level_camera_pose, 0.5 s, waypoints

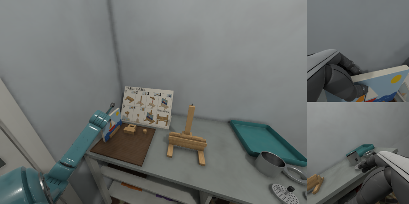R 411 451 -35, -51 27 82, 83 -9 54, 96, tips 15 -12 123, 21 106 124, 4 106 125. L -299 397 549, 19 70 68, 96 0 -27, 11, tips 15 -33 124, 21 -58 125, 4 -59 125. Base. Head 38 26. Camera 535, 0 44 90, 100 0 0
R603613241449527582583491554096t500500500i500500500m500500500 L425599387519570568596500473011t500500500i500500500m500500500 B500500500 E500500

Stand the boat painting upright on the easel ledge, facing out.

L429591387521571567595500470000t502479493i499513495m500508497 E499501
